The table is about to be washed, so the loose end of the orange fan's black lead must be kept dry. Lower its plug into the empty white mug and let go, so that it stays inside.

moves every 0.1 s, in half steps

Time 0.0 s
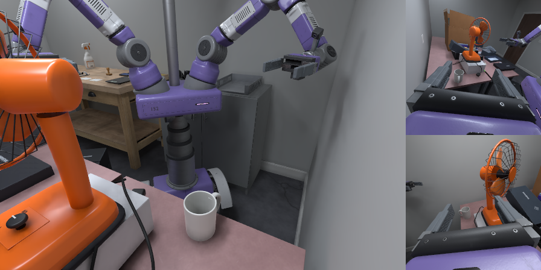C527 R407520381576507435436495424094e384456459 L553526403418507443443497582094e567470478

hold
L496502499502498501500
L486506496504496501496
L470510492509492503500
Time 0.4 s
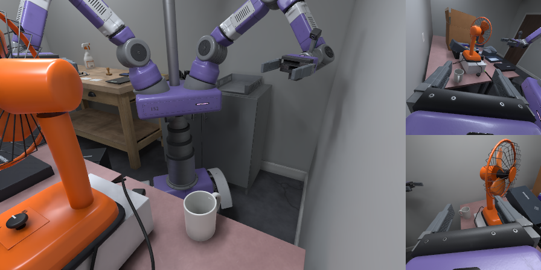C527 R407520381576507435436495424094e384456459 L551527403419508441441494580094e566469479

L455514489514488506491
L438522483521484506500
L427528478525482507491
L420530476528480508500
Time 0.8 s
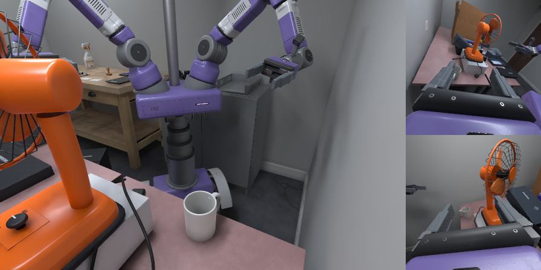C527 R407520381576507435436495424094e384456459 L536532399427514433432478570081e562465479

L418530477528478508495
L416530479530476508500
L416532479530478508496
L416532479528478508500
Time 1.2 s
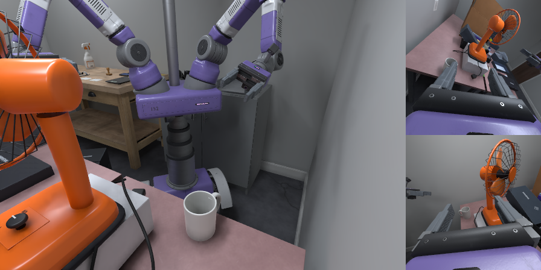C527 R406520381576507435436495424094e384456459 L517539393438525426424460550072e556461477

L416532479528478510495
L418532479530478510500
L418532477530476508495
L420534472528476508500
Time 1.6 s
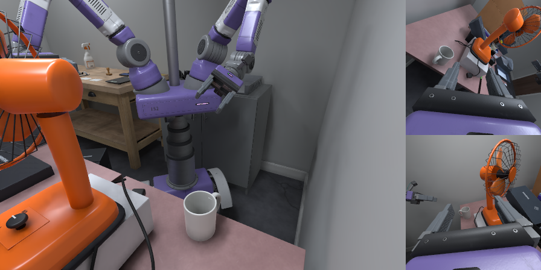C527 R407520381576507435436495424094e384456459 L499546388449538423421445526062e549460469

L422536469528478510496
L424536464530476510500
L426534462530476508495e413500449
L431534465528478508500e391494458
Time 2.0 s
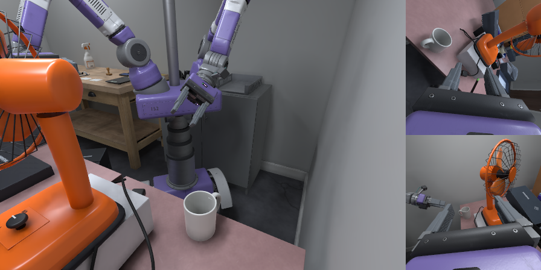C527 R407520381576507435436495424094e384456459 L482555381458551425423437499053e534461457

L438530467525480507500e369490473
L442526467523482506496e359494484
L437526465523480508500e362506492
L430532461526476509495e376520492
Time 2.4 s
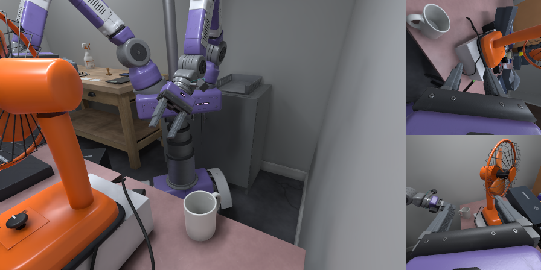C527 R407520381576507435436495424094e384456459 L467561373466563430429434476044e505461452

L425534460528476508500e400532488
L428534463528478508497e426536485
L438530469523480508500e449536482
L448522474519484507500e466534483
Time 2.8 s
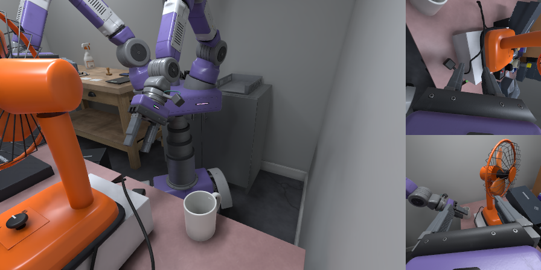C527 R406520381576507435436495424094e384456459 L452568365472574438439437453041e488468448

L465516481514490504500
L478510490509494502500
hold
hold
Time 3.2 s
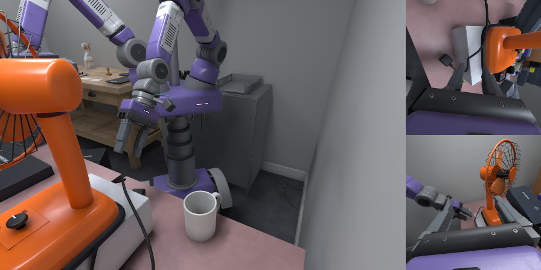C527 R407520381576507435436495424094e384456459 L448570363474577442441439446041e485472446

L500500500
hold
L499502498
L497508497
L496516493501498502500
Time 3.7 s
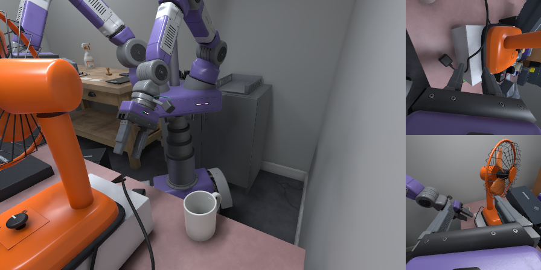C527 R407520381576507436436495424094e384456459 L448572363473577442441439447041e485473446

L492530486
L488544481501498502500
L485548479
L488546481
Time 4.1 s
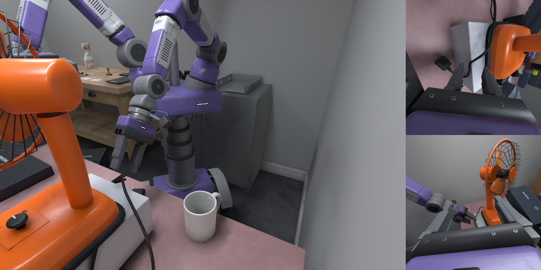C527 R407520381576507435436495424094e384456459 L445580359473577442443439446041e482481441

L491540484e477540486
L494532487e481532491
L493522492e489522493
L498514494e494514495
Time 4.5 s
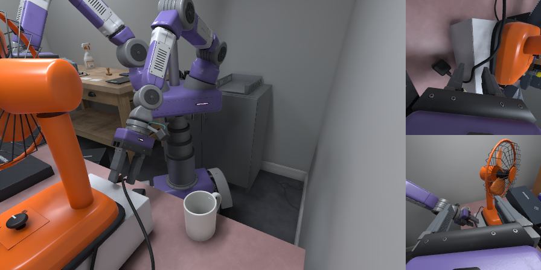C527 R406520381576507435436495424094e384456459 L444587356473577442443439446041e479488439

Le498506499
L499500498
hold
L500500500500498500460
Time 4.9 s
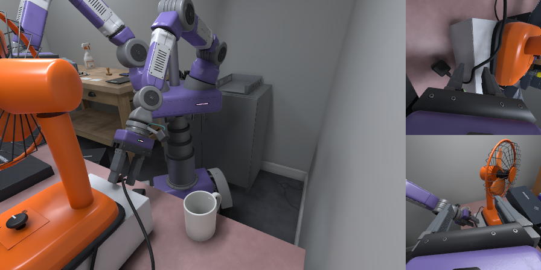C527 R407520381576507436436495424094e384457459 L444588356473577441443438445041e479489438

hold
hold
hold
hold
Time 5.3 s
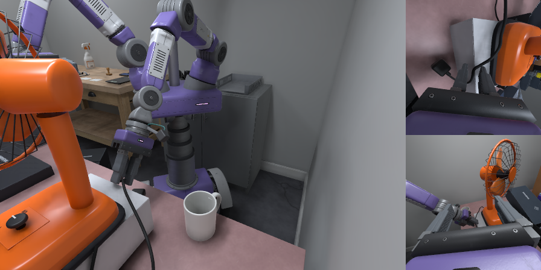C527 R407520381576507436436495424094e384457459 L444588356474577441443439445020e478489439

hold
hold
hold
hold
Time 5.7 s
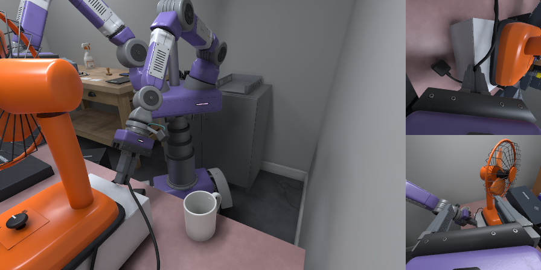C527 R407520381576507436436495424094e384457459 L444588356474577441443438445005e478489439

hold
hold
L504494501500502500500
L509486503
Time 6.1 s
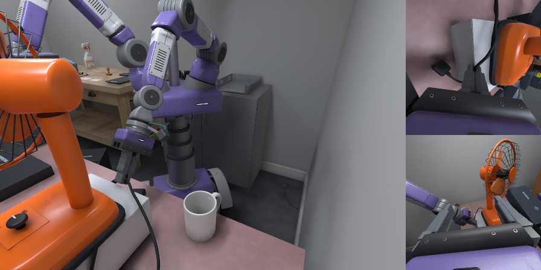C527 R406520381576507436436495424094e384457459 L444587356473577441443438445005e479488439

L514476506499502496500
L522468510500504494500
L529454512500506492500
L537444512500506492500
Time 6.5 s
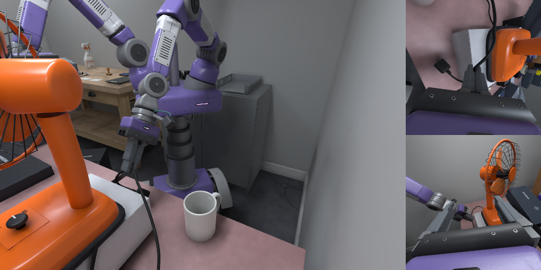C527 R406520381576507436436495424094e384457459 L450578358475577442438441448005e483481441

L543432510499506490500
L545424505498508488500
L549420496500508487500
L551418489500508487500
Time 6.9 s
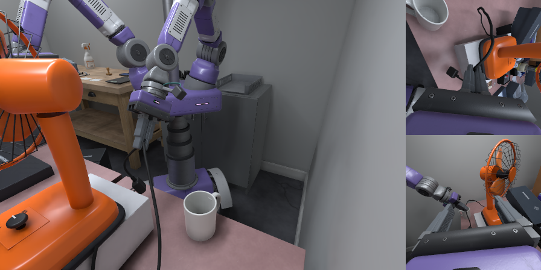C527 R406520381576507436436495424094e384457459 L460561358479579443430447452005e497470445

L552416480498508488500
L551418476498508488500
L553426469498510488500
L556436464498510488500
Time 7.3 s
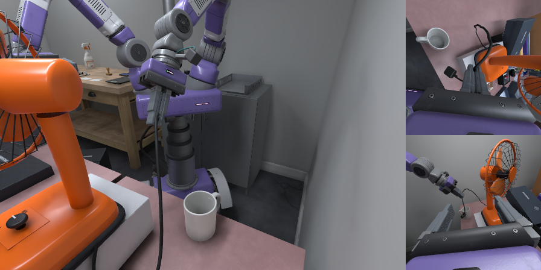C527 R406520381576507436436495424094e384457459 L472544353483581443422453458005e514466446

L560448463498508488500
L562460462498506488500
L565474459498506488500
L566486457499508490500
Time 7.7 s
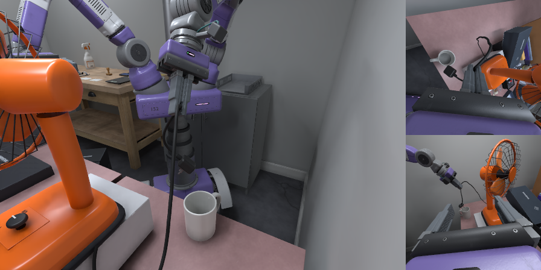C527 R406520381576507436436495424094e384457459 L486537344487582444416461463005e522470444

L563494460499508490500
L556498464497506490500
L546498472498504492500
L537500478
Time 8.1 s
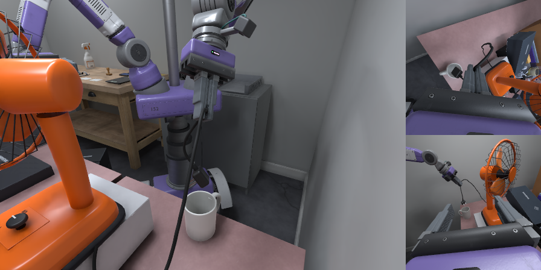C527 R406520381576507435436495424094e384457459 L498536337489582444412466467005e526476441

L524500484499502496500
L516500491
L507498496
hold
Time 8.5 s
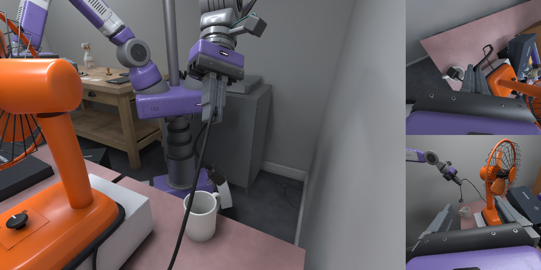C527 R406520381576507436436495424094e384457459 L501536335490582444411467468005e527478439

hold
hold
hold
hold
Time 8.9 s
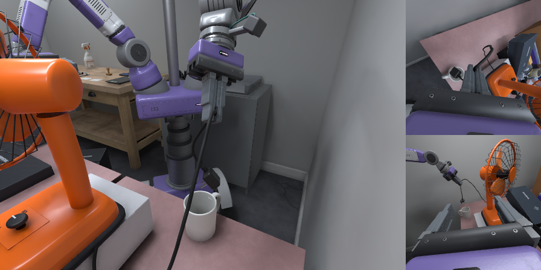C527 R407520381576507436436495424094e384457459 L501536335490582444411467468005e527478439

hold
hold
hold
hold
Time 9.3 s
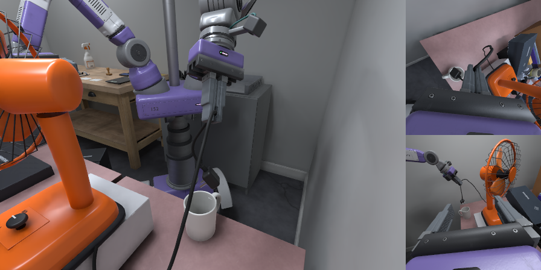C527 R407520381576507436436495424094e384457459 L501536335490582444411467468005e527478439

hold
hold
hold
hold
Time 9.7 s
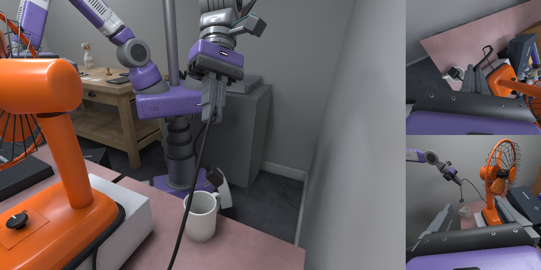C527 R407520381576507436436495424094e384457459 L501536335490582444411467468005e527478439

hold
hold
hold
hold
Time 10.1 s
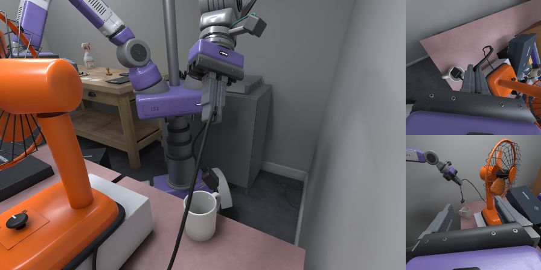C527 R407520381576507436436495424094e384457459 L501536335490582444411467468005e527478439

hold
hold
hold
hold
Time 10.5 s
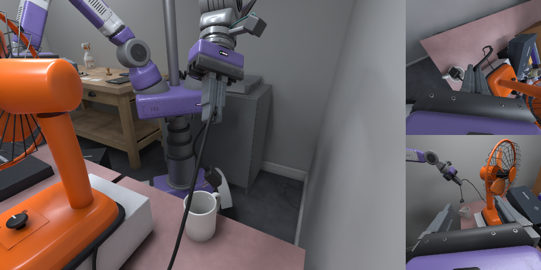C527 R407520381576507436436495424094e384457459 L501536335490582444411467468005e527478439

hold
hold
hold
hold
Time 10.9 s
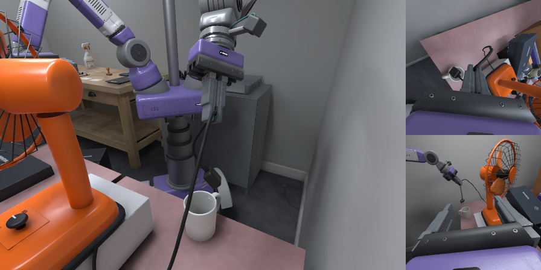C527 R407520381576507436436495424094e384457459 L501536335490582444411467468005e527478439

hold
hold
hold
hold
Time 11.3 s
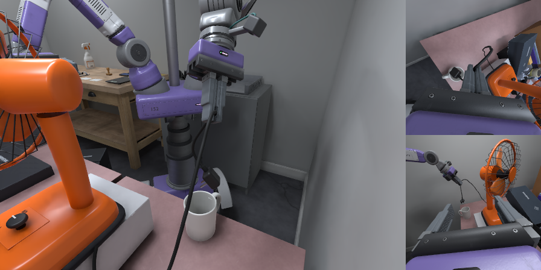C527 R407520381576507436436495424094e384457459 L501536335490582444411467468005e527478439

hold
hold
hold
hold
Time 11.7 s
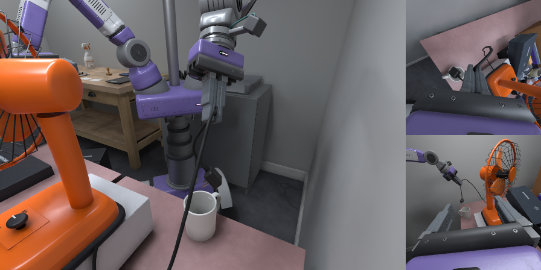C527 R407520381576507436436495424094e384457459 L501536335490582444411467468005e527478439

hold
L498500501
L496502501
L490506501
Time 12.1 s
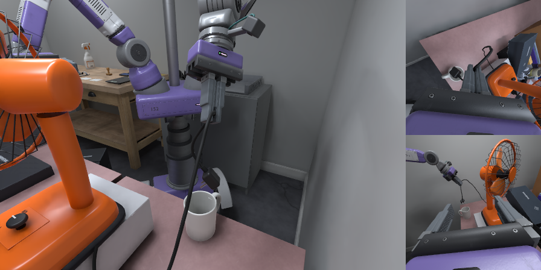C527 R407520381576507436436495424094e384457459 L500537335490582444411467468005e527478439

L486510502
L484514503
L482518501
L480524502
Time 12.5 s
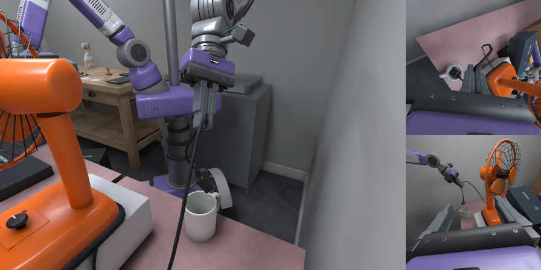C527 R407520381576507436436495424094e384457459 L496540335490582444411467468005e525479439

L480530504
L486536502
L492542502e489506493
L496546501
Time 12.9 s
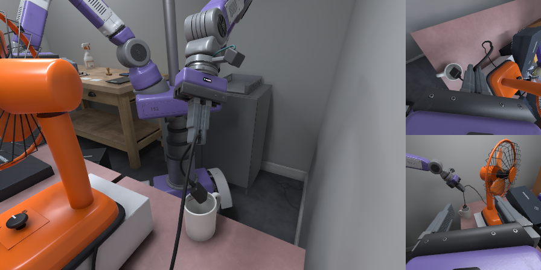C527 R407520381576507436436495424094e384456459 L494548336490582444411467468005e523480437

L500550500
L502550499
L504548499
L504546499
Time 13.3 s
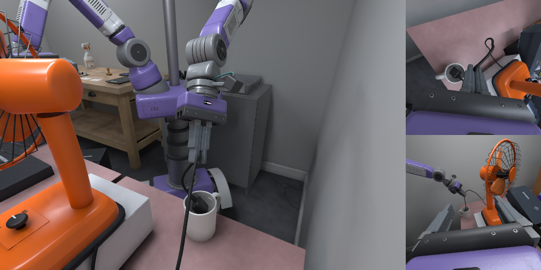C527 R407520381576507436436495424094e384456459 L494560336490582444411467468005e522484435

L504542501
L504538501
L506532500
L506528498
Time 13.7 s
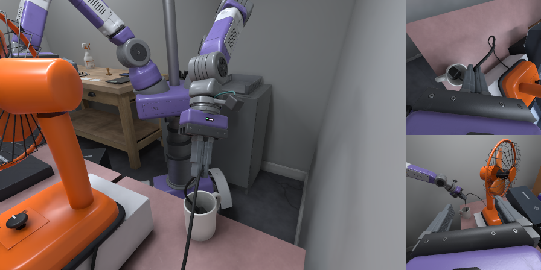C527 R407520381576507436436495424094e384456459 L495568336490582444411467468005e522488433

L504520499
L502514499
L500508500
L500504500
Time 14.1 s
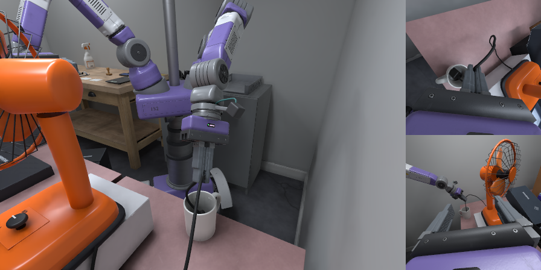C527 R407520381576507436436495424094e384456459 L495571335490582443411467468005e522490432

hold
hold
hold
L501500502500500500540
L500500500500500500540
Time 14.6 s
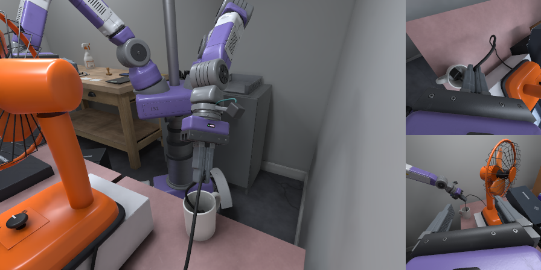C527 R407520381576507436436495424094e384456459 L496571335490582443411467468005e522489432

L500500500500500500540
L498502501500500500540
L500500500500500500540
hold
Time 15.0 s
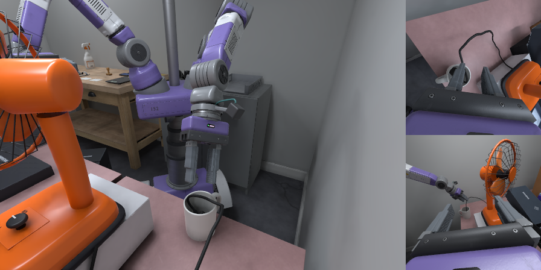C527 R406520381576507436436495424094e384456459 L495571335490582444411467468045e522490432

hold
L500500500
L501496502
L500486508
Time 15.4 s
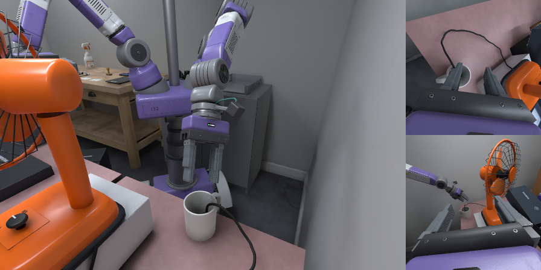C527 R407520381576507436436495424094e384456459 L496570336490582444411467468050e523489432

L503470516
L506450525
L507436536500500500509
L510426545
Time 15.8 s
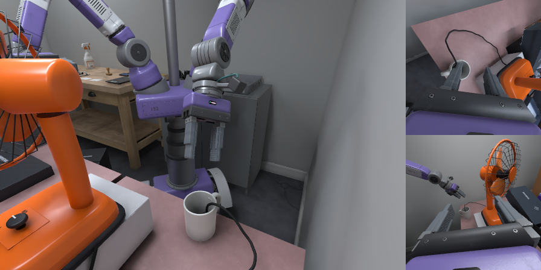C527 R407520381576507436436495424094e384456459 L497559342490582443412466468050e525479438

L512422553502500499525
L514418559
L514422560500500500528e517436564
L515428556e515444562
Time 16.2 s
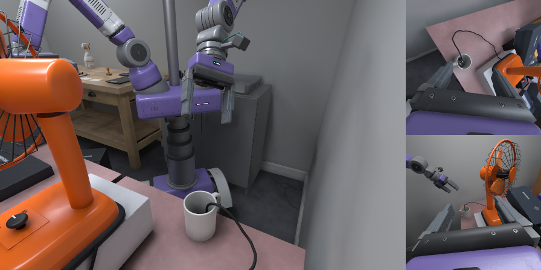C527 R407520381576507436436495424094e384456459 L500541355490582443411467468089e529464451

L511442545502500499505
L509462531
L505482515
L502494506
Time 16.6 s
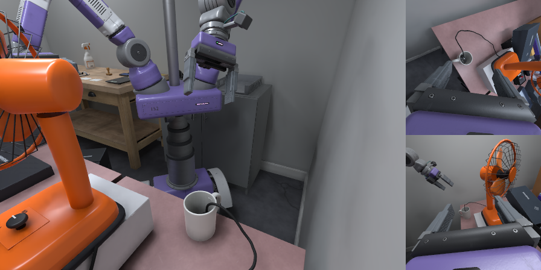C527 R407520381576507436436495424094e384456459 L501533361490582444411467467094e532458459

hold
L500500500
hold
hold
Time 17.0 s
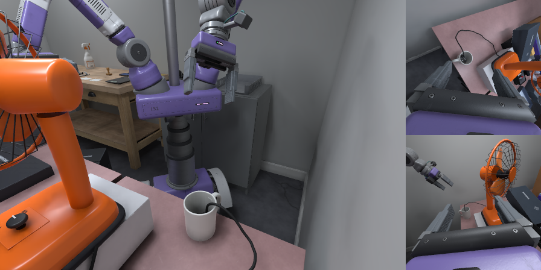C527 R407520381576507436436495424094e384456459 L501533361490582444411467467094e532458460

hold
hold
hold
hold
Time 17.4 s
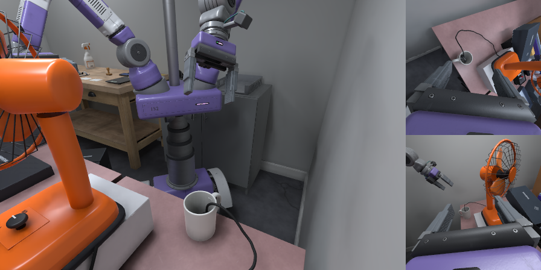C527 R407520381576507436436495424094e384456459 L501533361490582444411467467094e532458460

done
